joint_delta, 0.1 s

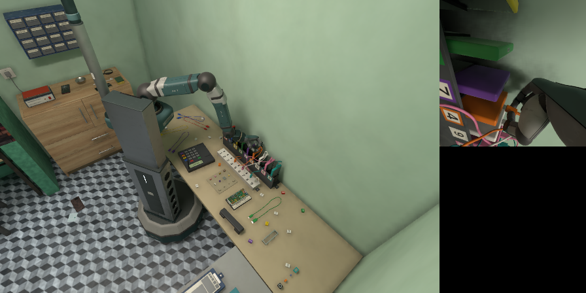R joints 74 67 98 -54 -63, 214 -643 178, -34 -76 -55, 87 -48 12, 1, tips 17 34 106, 19 54 108, 6 45 63. Torso joints 806. Base. Camera -797 -754 1249, 64 24 -73, 37 -93 1

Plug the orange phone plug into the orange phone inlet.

R497502508486507499t502513492i504483488m500500500 B500500500
